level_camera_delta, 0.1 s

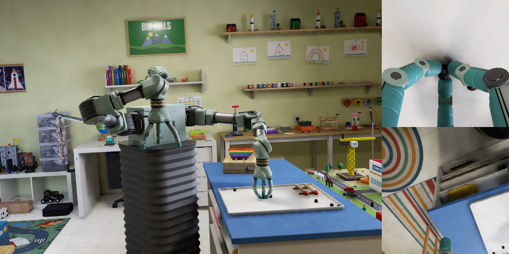R -136 226 1442, 0 100 0, 77 0 64, 142, tips 0 -82 147, 71 41 147, -71 41 147. L 325 537 1675, 0 100 0, 27 0 96, 11, tips 0 12 146, 12 -7 146, -12 -7 146. Base. Camera 557, -1 11 99, 100 5 0

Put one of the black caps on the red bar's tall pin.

R500500500500500500500 L500484504500500500489t500494497i492505495m508505496 B500500500
